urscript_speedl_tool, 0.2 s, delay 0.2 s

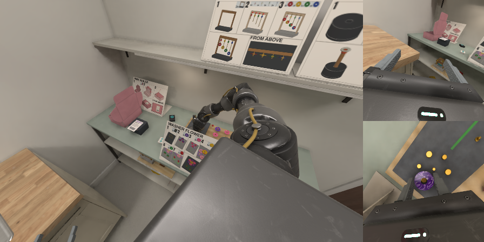R 92 763 618, -15 94 30, 90 0 44, 49. L -497 661 22, -22 7 97, 97 5 22, 110. Base. Head -48 45. Camera 823, 0 71 71, 100 0 0

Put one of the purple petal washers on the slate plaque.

speedl(in_tool([-0.004, -0.005, 0.022, 0.00, 0.00, 0.00]), a=5) # right
rq_move(156) # right
speedl(in_tool([0.000, 0.000, 0.000, 0.00, 0.00, 0.00]), a=5) # left
rq_move(0) # left
set_base([0.000, 0.000, 0.00])
set_head([0.00, 0.00])
